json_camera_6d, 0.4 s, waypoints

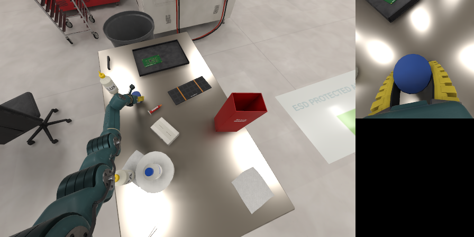R -294 -156 869, 12 -27 96, 98 17 -7, 59. Base. Camera 763, 0 -40 -92
{"arm": {"position": [-0.294, -0.156, 0.869], "rotation": [0.140, -0.949, -0.282, 0.983, 0.167, -0.074], "gripper": 0.059}, "base": [0.000, 0.000, 0.000]}

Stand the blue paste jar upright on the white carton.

{"arm": {"position": [-0.294, -0.219, 0.722], "rotation": [0.229, -0.928, -0.294, 0.955, 0.272, -0.115], "gripper": 0.049}, "base": [0.000, 0.000, 0.000]}
